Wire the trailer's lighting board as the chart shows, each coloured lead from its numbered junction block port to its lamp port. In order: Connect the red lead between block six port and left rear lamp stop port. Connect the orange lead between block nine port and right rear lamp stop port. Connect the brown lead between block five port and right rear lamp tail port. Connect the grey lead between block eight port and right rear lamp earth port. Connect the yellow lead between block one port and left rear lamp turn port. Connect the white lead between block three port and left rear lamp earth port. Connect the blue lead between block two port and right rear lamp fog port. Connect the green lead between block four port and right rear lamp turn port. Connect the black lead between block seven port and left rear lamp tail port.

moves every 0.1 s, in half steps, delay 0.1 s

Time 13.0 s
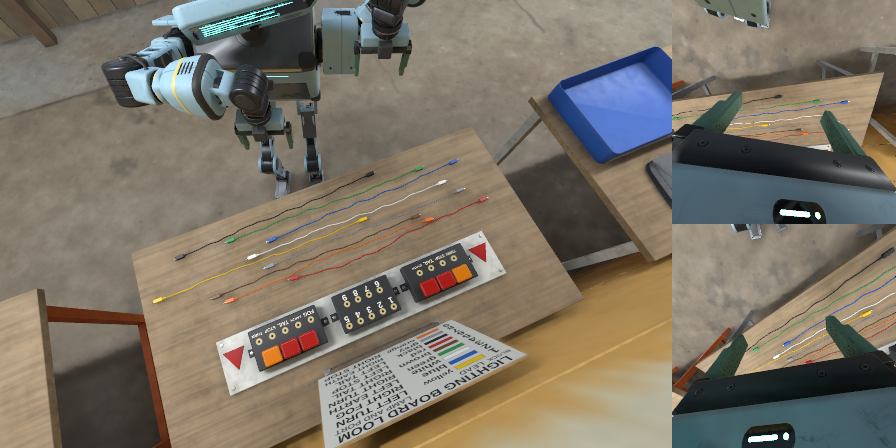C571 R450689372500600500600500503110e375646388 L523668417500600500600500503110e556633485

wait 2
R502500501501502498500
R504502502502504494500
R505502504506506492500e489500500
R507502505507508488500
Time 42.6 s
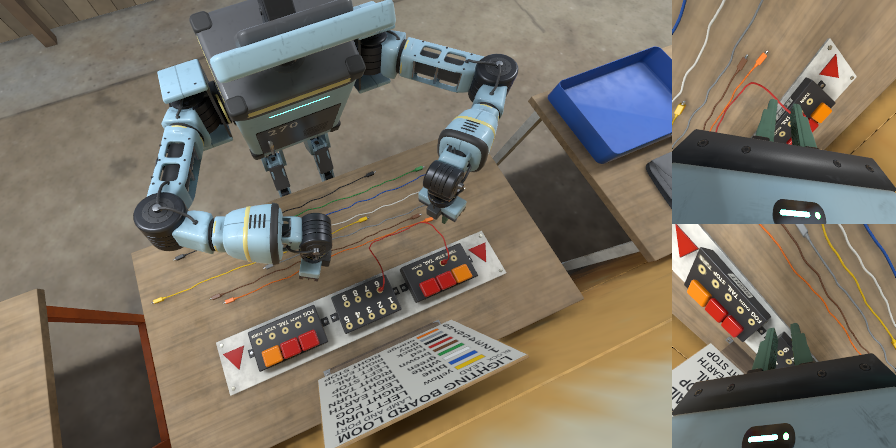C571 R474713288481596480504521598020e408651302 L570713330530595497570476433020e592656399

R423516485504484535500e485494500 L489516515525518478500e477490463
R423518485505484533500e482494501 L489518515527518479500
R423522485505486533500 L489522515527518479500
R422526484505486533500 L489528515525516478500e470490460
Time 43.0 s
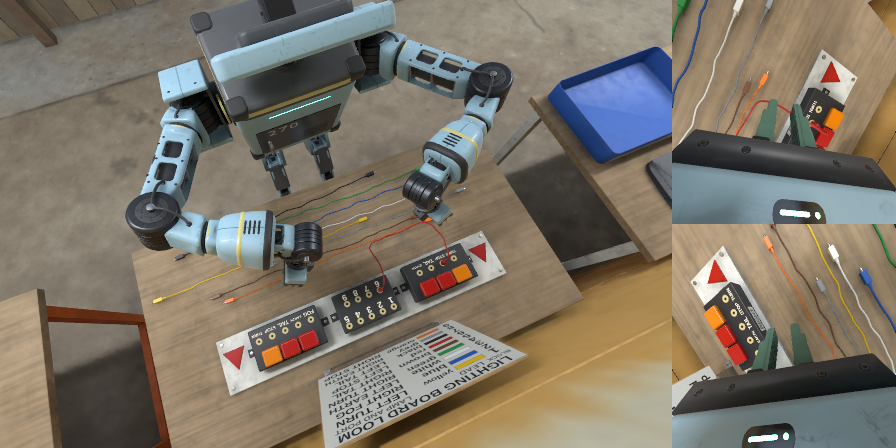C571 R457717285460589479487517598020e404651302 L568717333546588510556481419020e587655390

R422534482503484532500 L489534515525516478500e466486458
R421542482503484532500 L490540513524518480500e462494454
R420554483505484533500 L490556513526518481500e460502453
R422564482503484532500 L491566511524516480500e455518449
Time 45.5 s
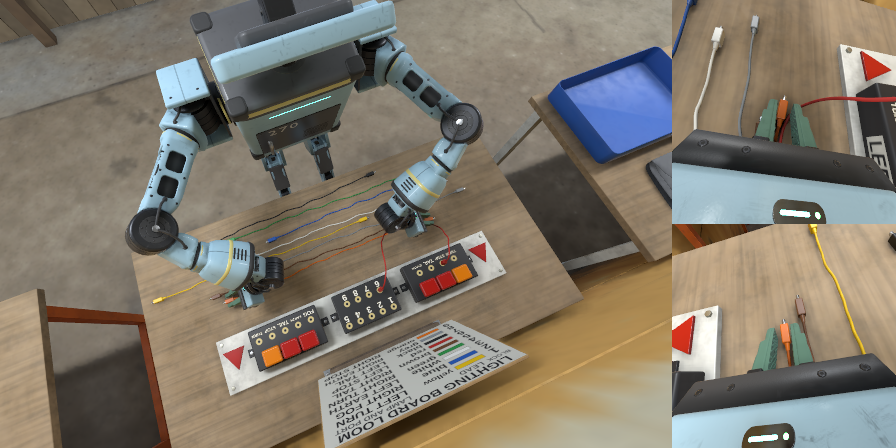C571 R413751273429564470461499592020e393667301 L575751342573564522530500404020e576668375

R502504501 L500510500502500501500
hold
hold
hold
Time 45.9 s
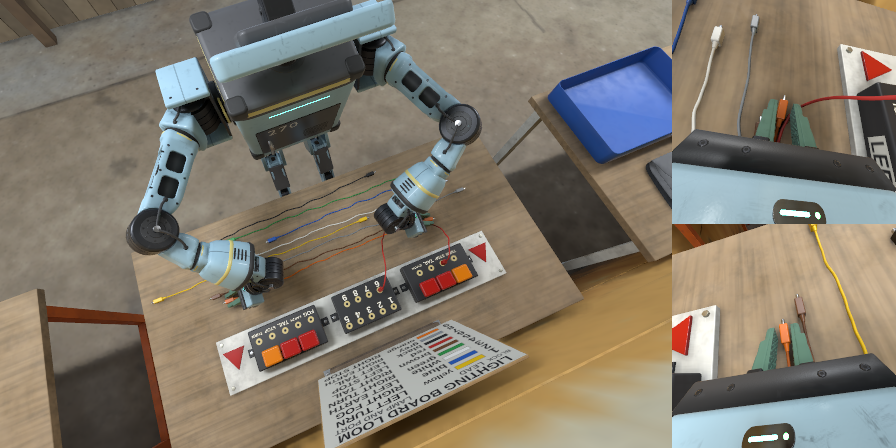C571 R413751273429564470461500592020e393667301 L575751342574564523530500405020e575668375

hold
R503504499501500498480 L502508501501500503480
hold
hold
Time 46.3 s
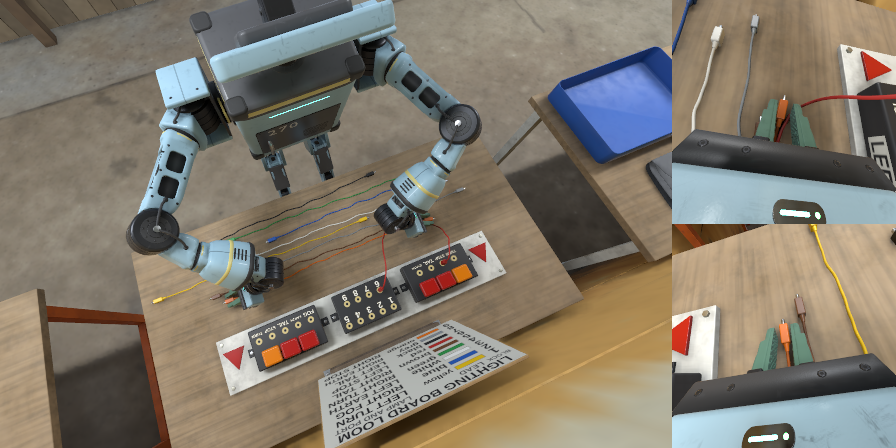C571 R413751273430564470461500592020e393667301 L575751342574564523530499405012e575668375

L498508504
hold
hold
R501498503 L498502504501500503500
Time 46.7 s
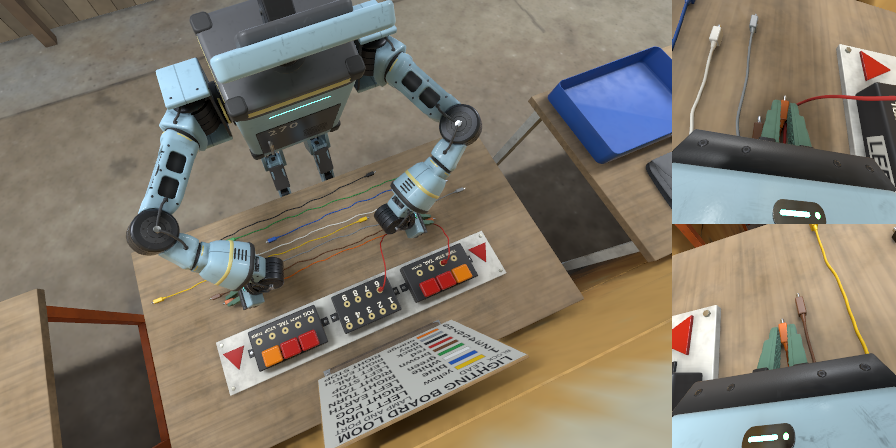C571 R413751273430564470461500592011e393667301 L575751342574564522530499404011e575668375

R501484503502500495500 L498486504499500506500
R502464501502500490500 L495464502496500509500e515466516
R504442500500500485500 L488442497490500513500e517450521
R502434501497500481500 L472434489484500515500
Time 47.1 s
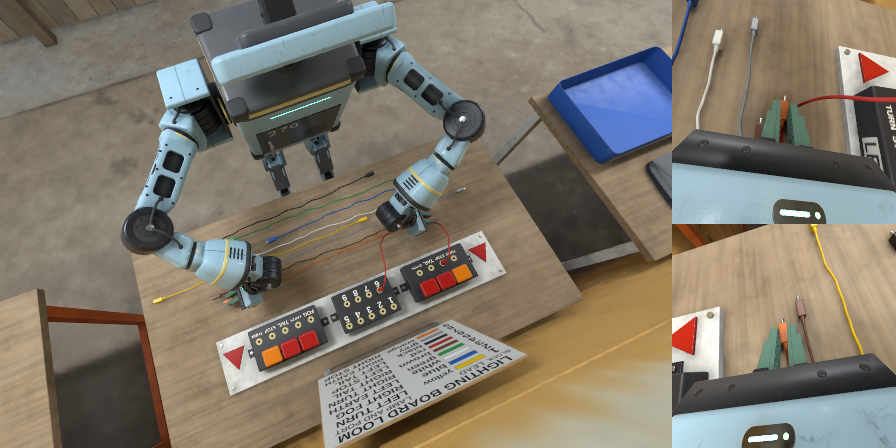C571 R414746273433568470460501592011e387662302 L574746342571568520529498404011e578661378

R500430500494502475500 L446430478480498515500
R498432499492502470500 L426432469474498514500
R496436498490500469500e426470532 L415438464472500514500
R496442498487500470500e432474535 L410446461472500514500
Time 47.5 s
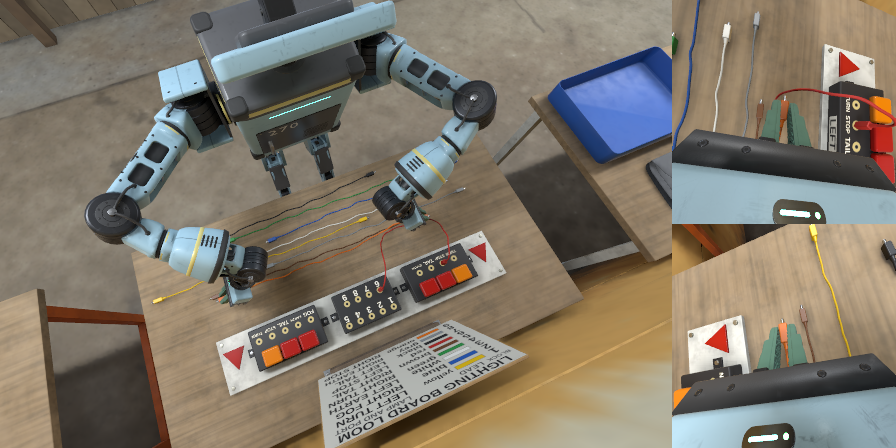C571 R414730273448579467462514592011e372654308 L562730337562578508531485406011e578653380

R501448498485500469500 L408452461469498515500
R504456500486500467500 L407458458467498516500
R508466501487502466500 L404468459467500516500e468488474
R514468502487502466500 L406470460467500516500e467484476
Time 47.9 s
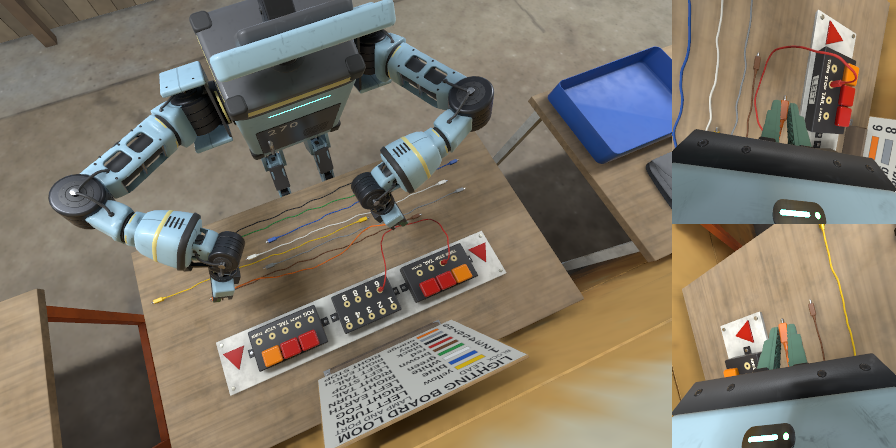C571 R414719273468585458468532589011e358653316 L541720328553584489535466412011e571649375

R517476506487502466500 L408476461466498517500e469492477
R522482505488502464500 L413482459468498518500e467498476
R523488504490502465500 L418490458468498518500
R527488499490502465500 L427490458467498520500
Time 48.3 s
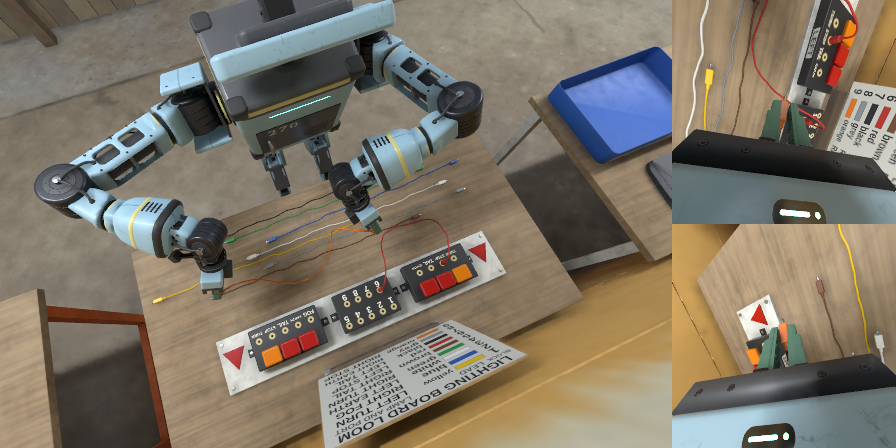C571 R418714274491586451481547586011e349656323 L521715319543584468541450424011e563648369

R529492494492502465500 L438494459470496524500
R529494489494504464500 L450494455471496524500
R532494484497506463500 L461494451473494525500
R533496480499508464500 L469496451475492526500
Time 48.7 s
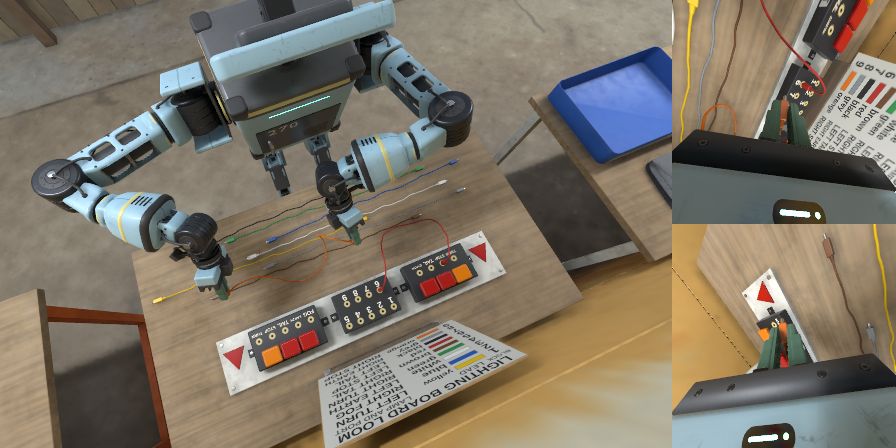C571 R425712272513583446498555584011e345659326 L508714309530581450553442438011e561652366

R533496475500510465500 L478496451477490527500
R534498474502510466500 L485498451478490529500e508520501
R536498470505510465500 L492498450480488530500
R536500468509512467500 L496498450482486529500
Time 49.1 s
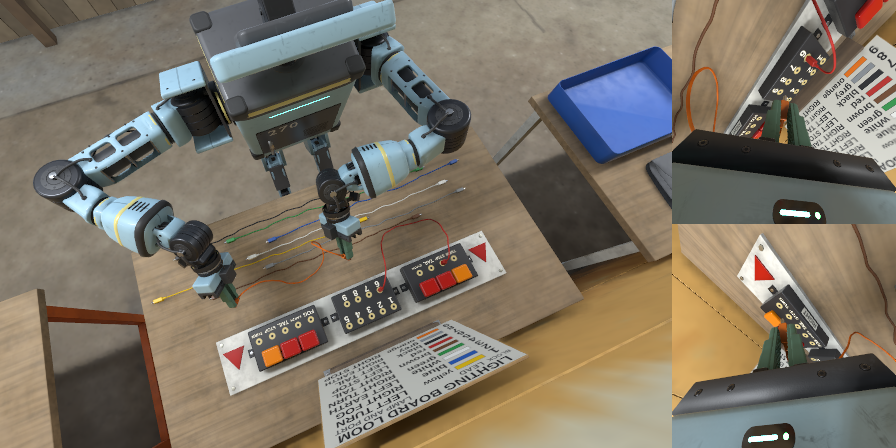C571 R433712267530578446518551584011e345661325 L503713298518576438570446453011e562657366

R535502467510512469500 L499502449484486530500
R535502467510514469500e516494485 L501504450486486531500
R535504467511516470500e519496482 L502506452488484532500
R535508467514514473500 L502508452491482533500
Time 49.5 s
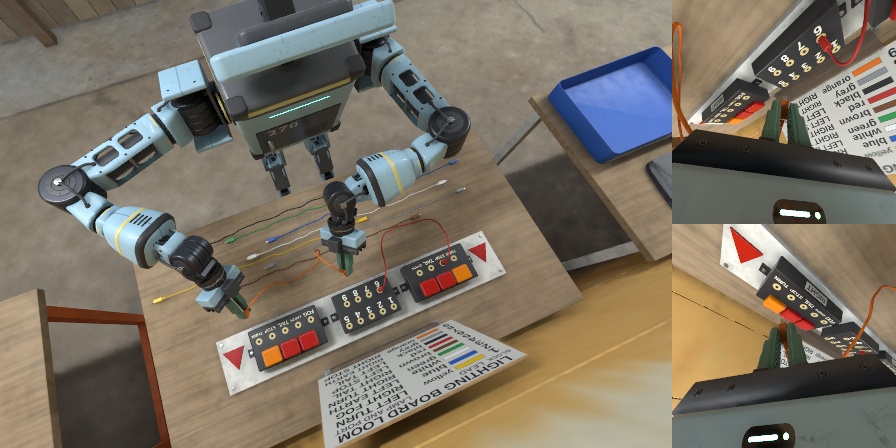C571 R440712259543573448538538584011e349660322 L503713287508572431586460468011e563665366

R533516467518514475500 L502514452494482532500
R530520468520516476500 L501520454499484532500
R525534470524516480500 L503534460506486531500
R521544472525512487500 L505544465511486529500e487532494
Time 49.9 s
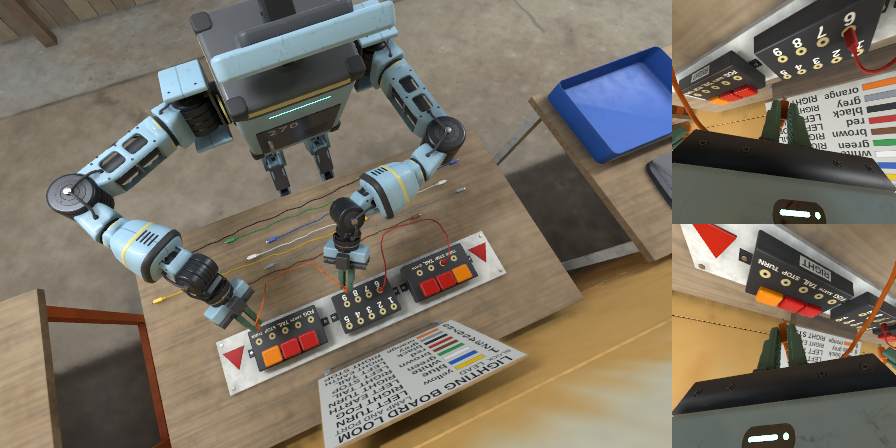C571 R448716252551572453553517583011e356662316 L504717276500572430597482481011e562674365

R517552477524510491500 L504552471511488525500e486530496
R511554485518508495500 L502552481510492518500e487530499
R505544494510504498500 L501542492505496509500e493524501
R500530500 L501530498
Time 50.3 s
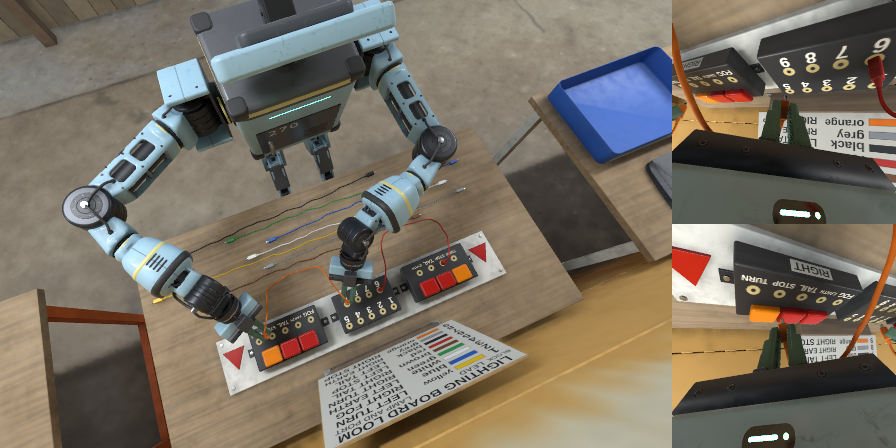C571 R451728248552576462559500580011e362665312 L504728271493576436599499488011e559680364

R497514501 L499516502
L499504502
hold
hold
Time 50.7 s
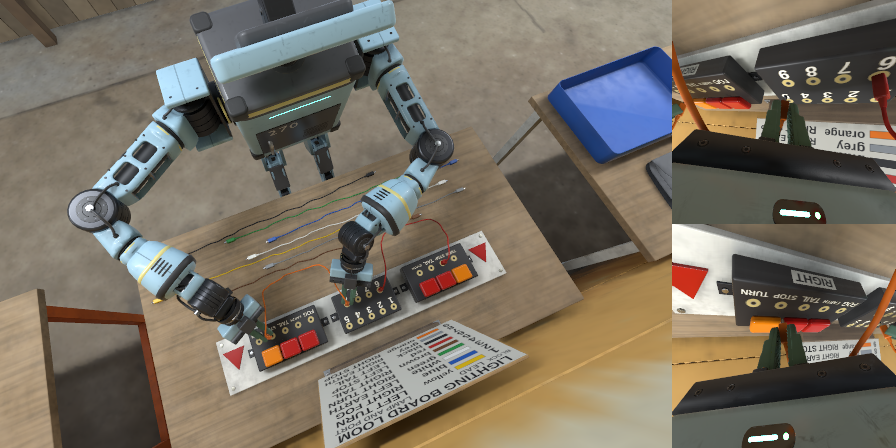C571 R451730248552576462559500580011e362666312 L504731271493576436599500488011e559681365

hold
R501508503 L502508501
R501518503 L502516501
R501522503 L500520500
R502518501 L500518500
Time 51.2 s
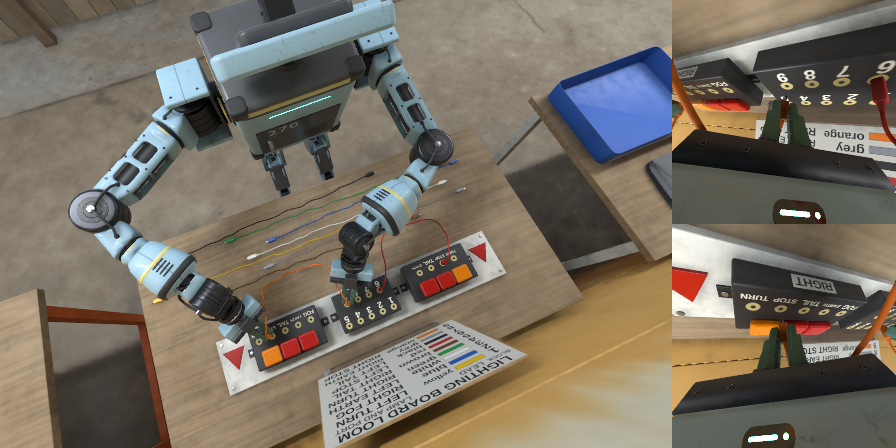C571 R451733249552577462559500580011e362667312 L505734271493576436599500488011e559683365

R500516500 L500516500
R500516500 L500516500
R500520500 L500520500
R500526500e506502496 L500528500
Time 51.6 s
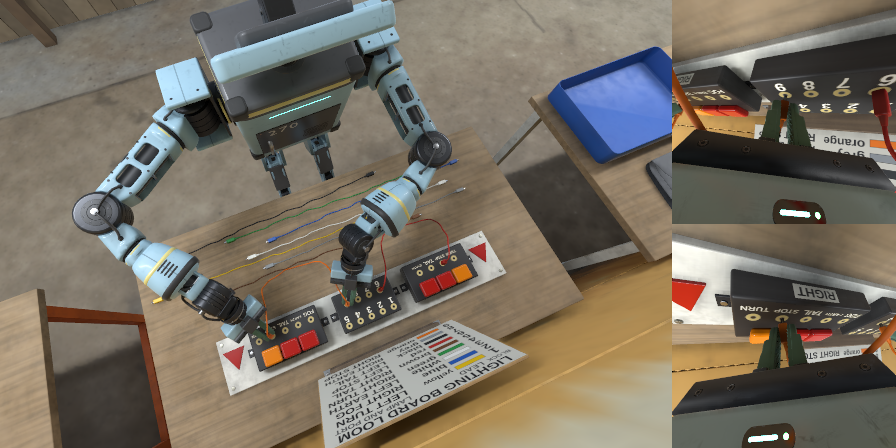C571 R451736249552576462559500580011e363668311 L505736271493576435599499488011e558684365

R500532500 L500538500
R500536500 L500546500
R500536500 L500548500
R500526500 L501546498
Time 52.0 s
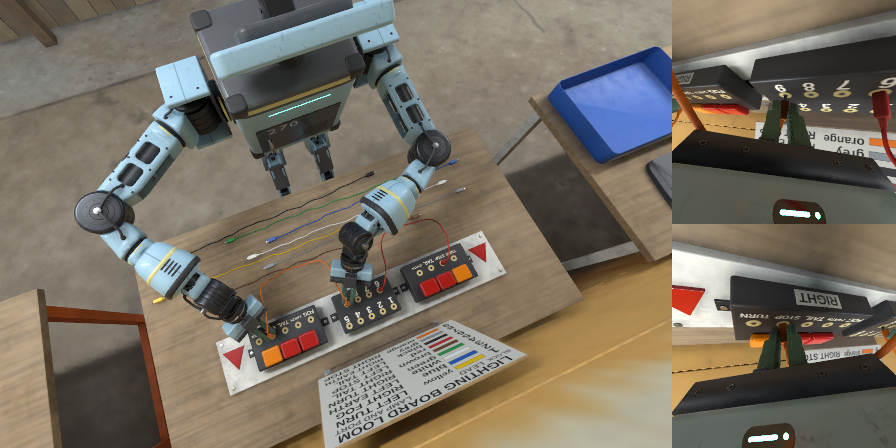C571 R451738249553575460560501580011e364669311 L505736271493573432599499488011e559686366

R500518500 L501538498
R500510500 L501512494
R500502500 L502502496e497488497
R500496500 L502496496
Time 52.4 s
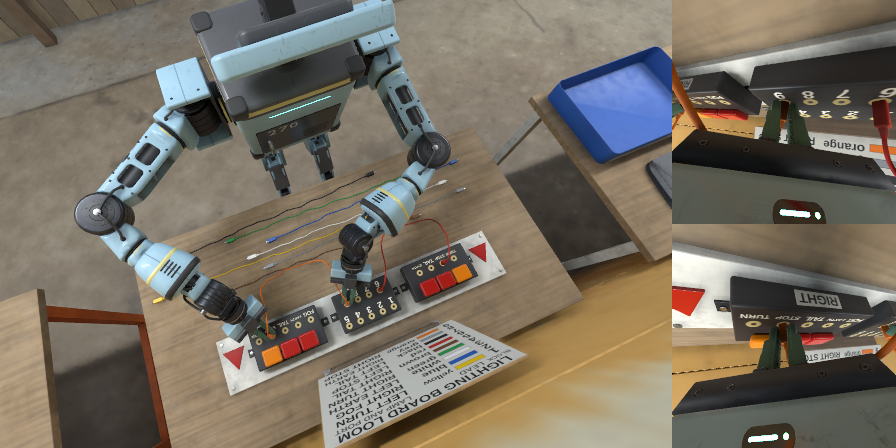C571 R451738249553576461560500580011e363668311 L504739272492576435599500488011e558686365

hold
hold
L500500500500500500500
hold
hold
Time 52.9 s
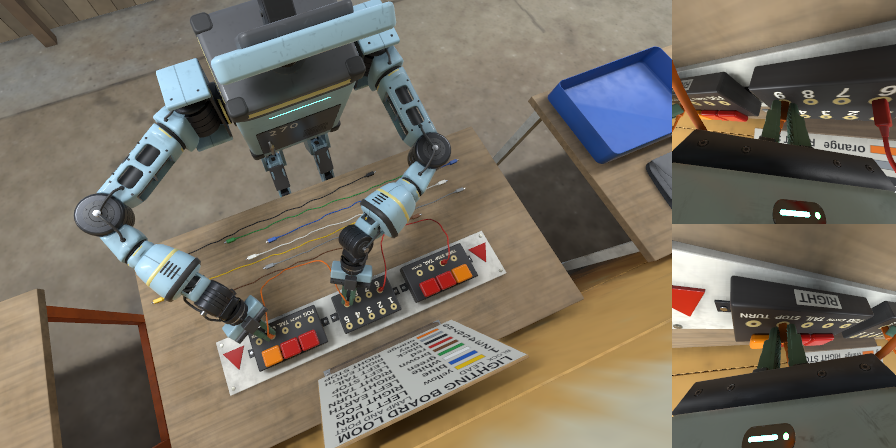C571 R451738248552577462559500580011e364668311 L504739272492577436599500488011e558685365

hold
hold
R499496502498500499500
hold
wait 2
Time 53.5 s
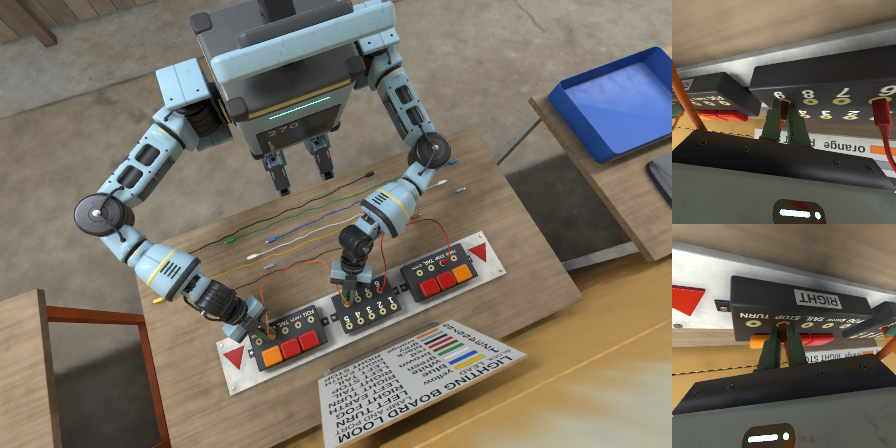C571 R451738248552577462559500580011e364668311 L504739272492577437599500488011e558685365

R499496502500500500510 L500500500500500500510
R499496502500500500509 L500500500500500500509
L499500502
hold
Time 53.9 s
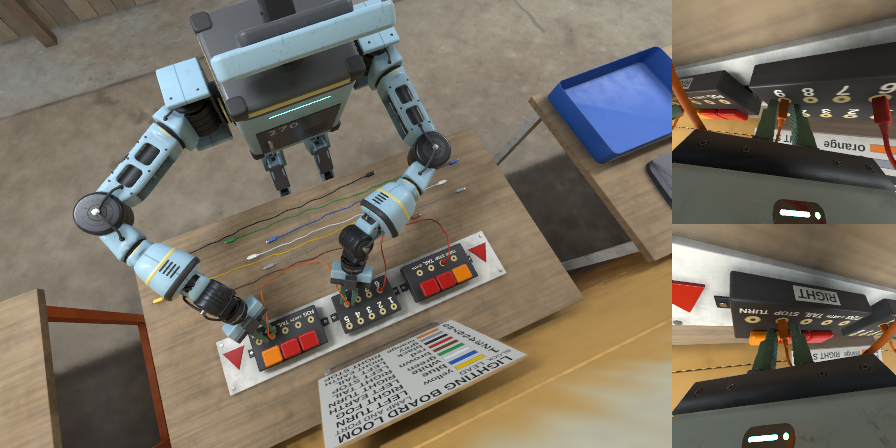C571 R451737249552576462559500580020e363668311 L504738272492577436599500488020e558685365

R495498502 L500496504498500499500
R490488508 L504484511
R482472516 L505468522
R471456524501498503500 L506452536503502499500
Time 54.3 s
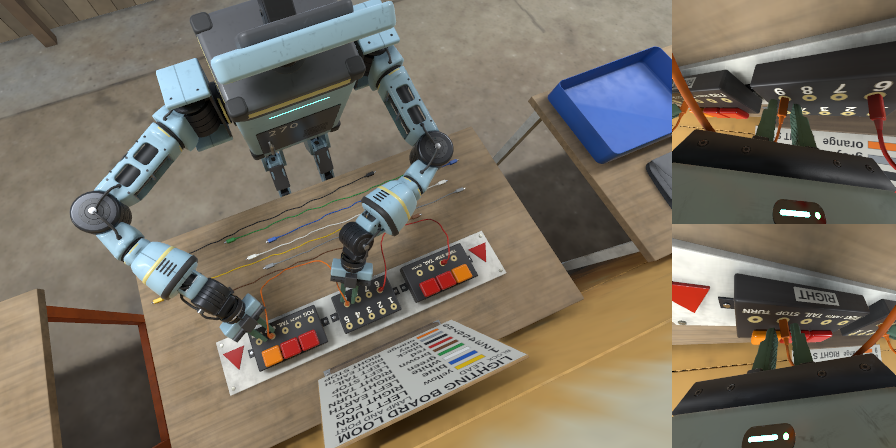C571 R449734250552577462559500580020e360667313 L505735274493576436599500488020e561683366

R466442531502494510500 L505442546510506493500
R467434538504488521500 L505434553517510486500
R472434538504484530500 L505432553523514482500e509432500
R476442533505484533500 L507440547526516481500e500432496
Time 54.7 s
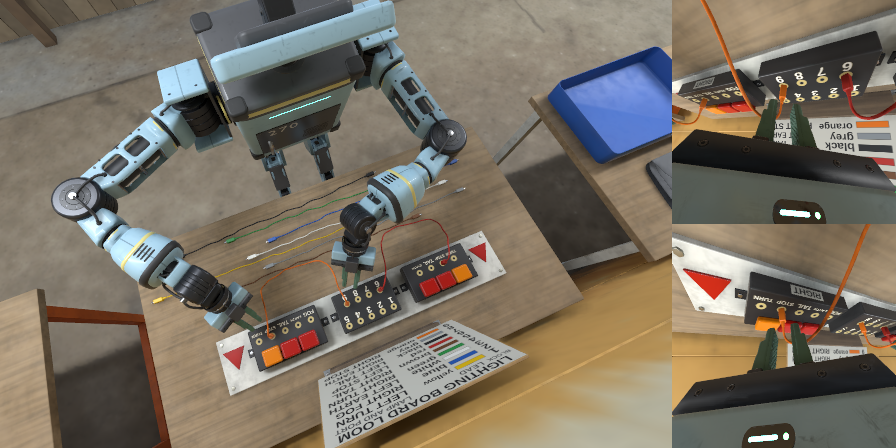C571 R441720258543584466553507585020e354661318 L506720285495583445598493480020e566672368

R481454528505484533500 L511454543529516480500
R481468527505482533500 L514468542529516480500
R480476524505482533500e519468491 L519474540527516479500
R481486522505484533500 L525484542527516479500
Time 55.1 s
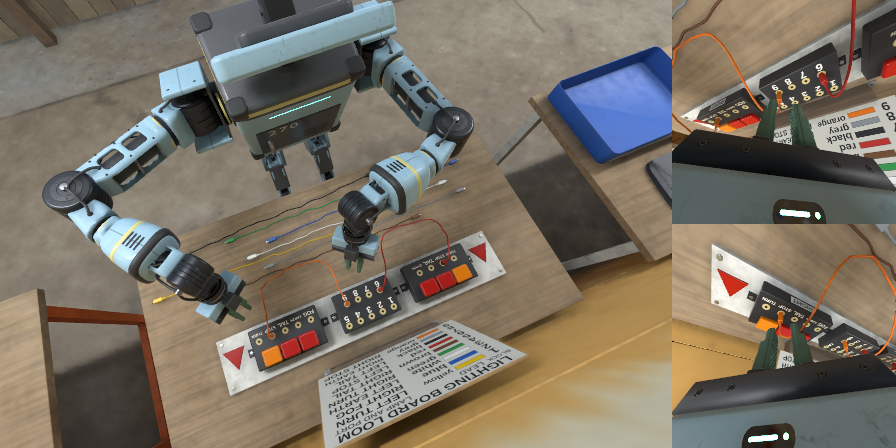C571 R437712263525593473538516591020e356655317 L510712294503593463593484466020e565662367

R480490520504484535500 L529490542529516480500
R480496520505484533500 L532496541527516479500
R478502519505484533500 L532502541526516481500
R478504519505484533500 L534504542526516481500
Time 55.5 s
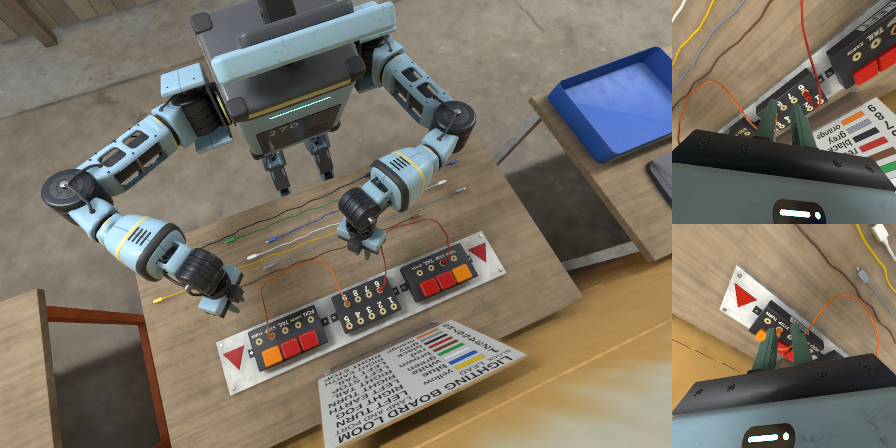C571 R432711268504597478522521595020e361651315 L516711304514597482584479451020e565658367

R479506517505484533500 L538504542527516479500
R480508515505484533500 L538508542527516479500e499486502
R478510514503484532500 L538510542527514479500e499488502
R477512516503484532500 L540512542527514479500e501494503
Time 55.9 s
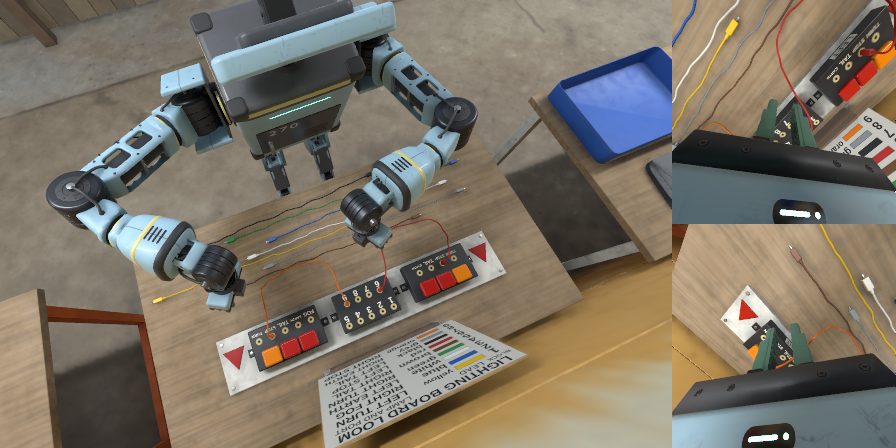C571 R427712271482596479504522598020e366648312 L525712313527596499574478437020e565656368

R479516517505484533500 L540514542526516481500e501488503
R480518515504484535500 L541518541526516481500e495472502
R478522514505484533500 L541522540527516479500e490466502
R478524514503484532500 L541522541525516478500e489474500
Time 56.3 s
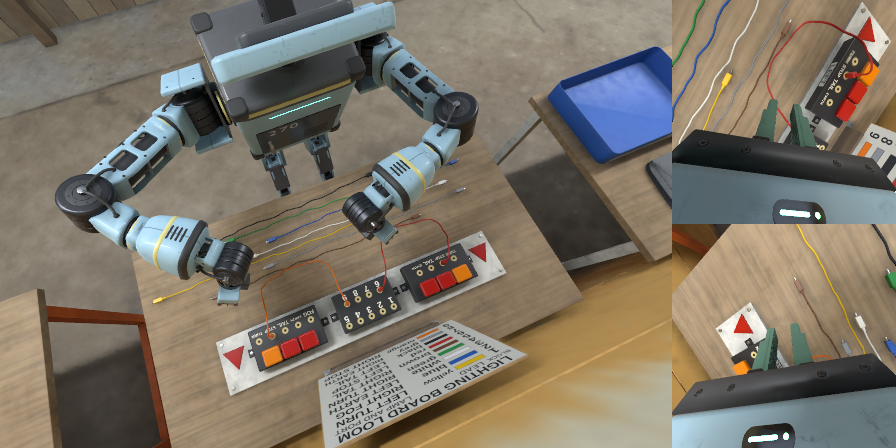C571 R422716274461590478487518598020e373647310 L534716322542590513562482424020e564651369

R477534516503484532500 L540532542526516481500e490482498
R478540514503484532500 L543538541526516481500e493494497
R478550514503484532500 L545548542524514480500e496514494
R480564515505484533500 L545566542526514481500e498534490
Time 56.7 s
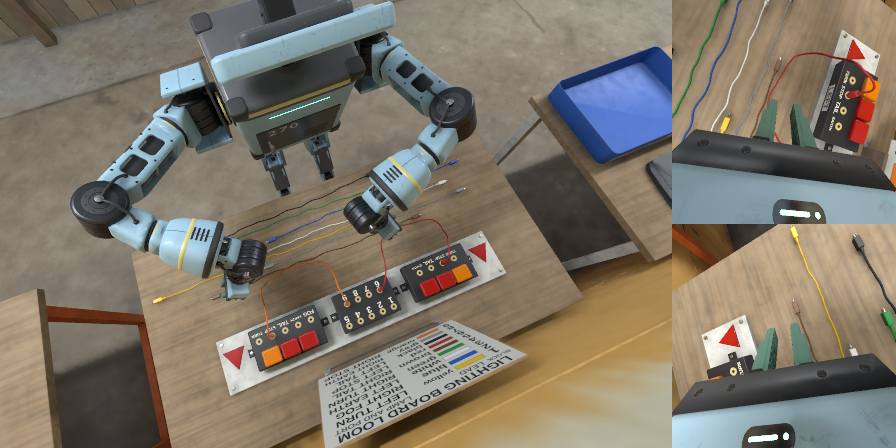C571 R417725278443578474471511595020e380649306 L543725332557578524550489414020e563650368

R481572513504486530500 L542572539525514483500
R484566510502488525500e545530483 L535564534520512485500
R487552509503490519500 L526552525515510487500
R490536507501494512500 L518538519510508492500
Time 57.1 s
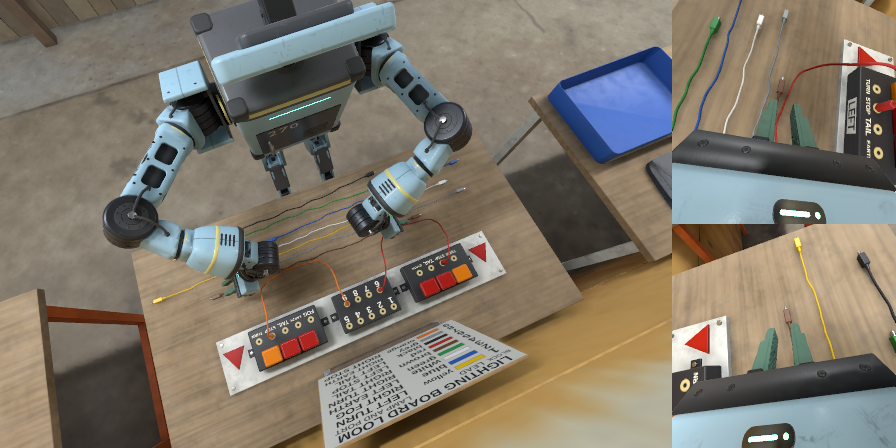C571 R414739280432567470461501592020e389656302 L551739339568567530541498409020e562659366

R494522504501496507500 L510520511506504496500
hold
L500502500
hold
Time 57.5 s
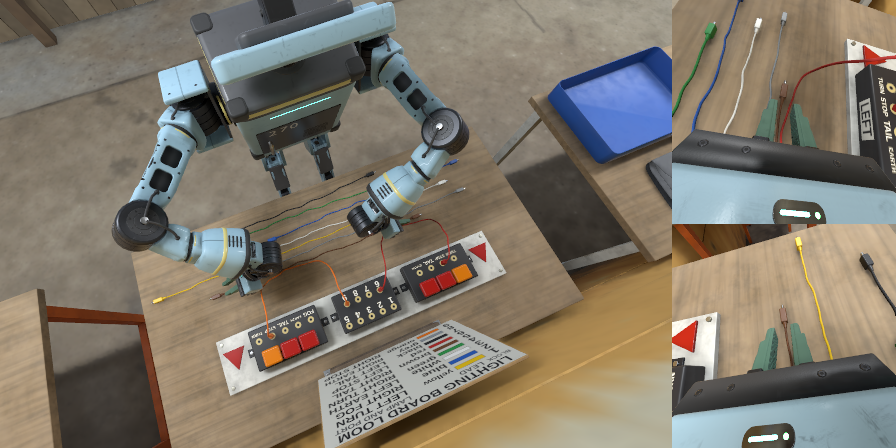C571 R413742281430564469459500591020e391658302 L553742341570565530539500408020e562661365

hold
R489506495 L509504504
R478512490 L522510510
R467520485e474518504 L535518516498502499500
R462524483e464528506 L541522516
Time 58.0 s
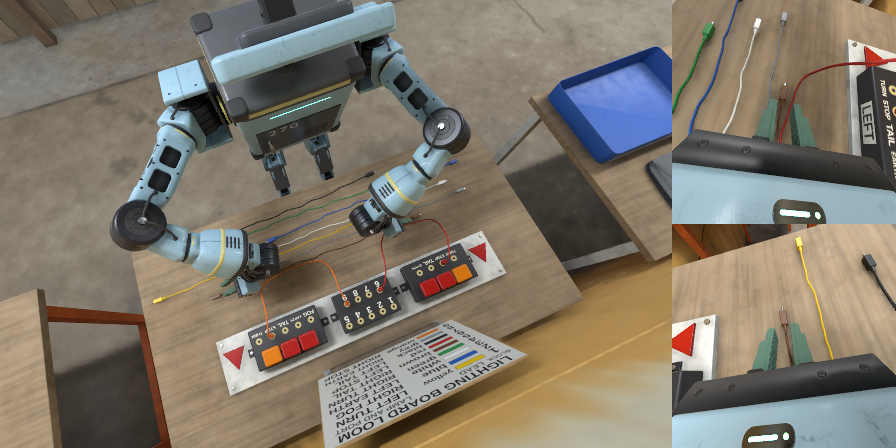C571 R410744279430565469459500591020e387660302 L556743342570565530539500408020e565661367

R464526483498502499500e462534507 L535524514
R471526487e466536507 L527526512501500498500
R482522492 L518522508
R491518496 L510516502
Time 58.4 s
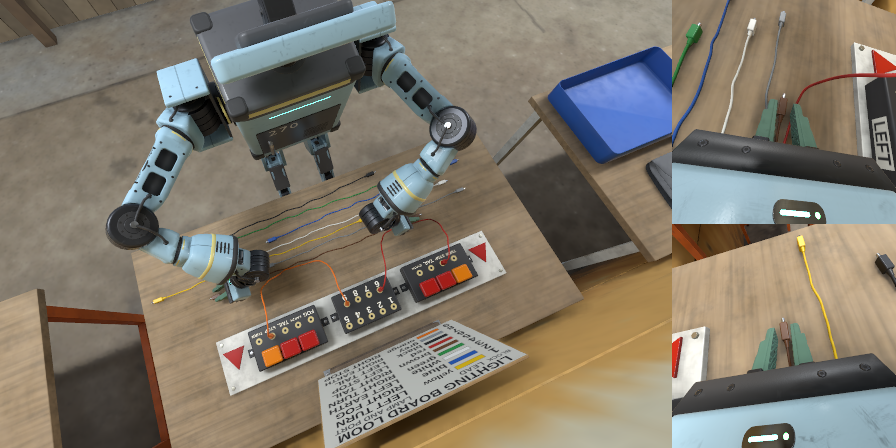C571 R403749276430565469460500592020e381667304 L563749345571564529539499408020e568664369

R498512499 L504512502
R500510500 L502510501
L500504500
hold
